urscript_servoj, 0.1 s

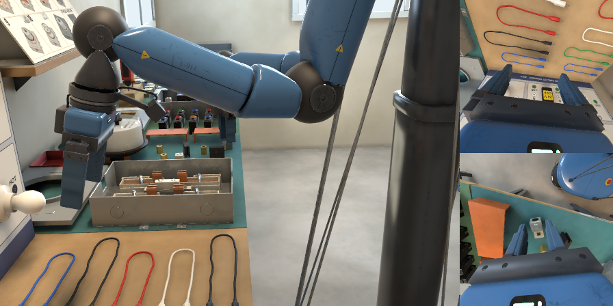R joints 39 -9 98 0 -89 -64, 311 -401 41, 0 0 -100, -42 91 0, 38. L joints 11 10 106 0 -101 -11, 526 305 203, 24 5 -97, -1 100 5, 94. Torso joints 845. Base. Camera 303 926 475, 0 -94 -35, -100 1 -3
servoj([0.6751, -0.1566, 1.7157, -0.0016, -1.5620, -1.1111]) # right
rq_move(153) # right
servoj([0.1984, 0.1661, 1.8447, -0.0006, -1.7625, -0.1977]) # left
rq_move(0) # left
set_torso([0.845])
set_base([0.000, 0.000, 0.0000])

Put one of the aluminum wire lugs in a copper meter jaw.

servoj([0.6751, -0.1515, 1.6660, -0.0012, -1.5162, -1.1108]) # right
set_base([0.000, 0.000, -0.0003])
